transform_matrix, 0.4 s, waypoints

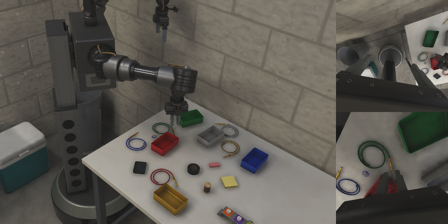R 405 -313 73, 0 0 -100, 100 -8 0, 20. L 428 70 385, 0 0 -100, 0 -100 0, 110. Base. Camera -127 -1652 1191, 28 76 -59, 95 -30 6
right matrix: 0.077 0.997 -0.004 0.405 0.997 -0.077 0.000 -0.313 -0.001 -0.004 -1.000 0.073; gripper: 0.020
left matrix: 1.000 0.000 0.000 0.428 0.000 -1.000 0.001 0.070 0.000 -0.001 -1.000 0.385; gripper: 0.110
base: 0.000 0.000 0.000

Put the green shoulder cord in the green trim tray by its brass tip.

right matrix: 0.076 0.997 0.002 0.406 0.997 -0.076 0.002 -0.310 0.002 0.002 -1.000 0.012
